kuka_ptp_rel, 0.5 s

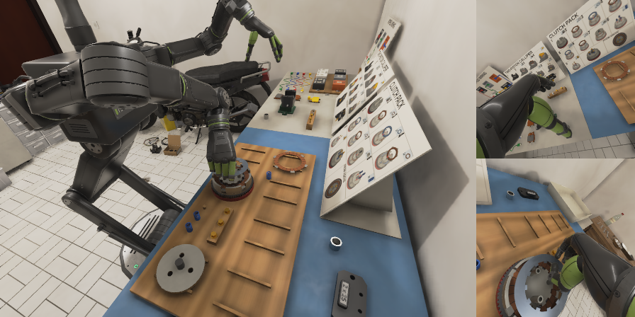R joints 107 13 -121 101 -97 99 -27, 466 -130 93, 3 -10 -99, 36 -93 11, 3, tips 18 33 106, 18 59 108, 7 44 70, -9 41 63, -21 40 57. L joints 91 59 -56 105 73 -97 41, 495 293 317, 0 0 -100, -100 0 0, 96, tips 15 12 123, 21 -106 124, 4 -106 125, -13 -107 122, -28 -104 102. Torso joints 376. Base. Camera 624 -566 505, -23 77 -60, 97 24 -7

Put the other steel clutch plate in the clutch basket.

R: PTP_REL {A1 -2.85, A2 -0.93, A3 -1.45, A4 -1.25, A5 -2.03, A6 -1.52, A7 1.29}
R: GRIP(0.0)
